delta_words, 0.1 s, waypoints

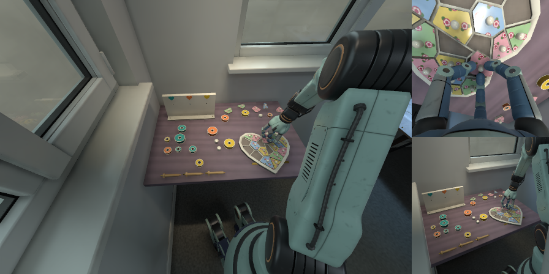R 337 593 453, -15 99 6, -17 -8 98, 18, tips 0 -17 147, 15 8 147, -14 9 147. Base. Camera 632, 0 79 61, 100 0 0

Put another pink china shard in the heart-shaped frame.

R left 1 down 3 away 1 tipaway 0 open 1t500500500i500501500m501500500 B500500500
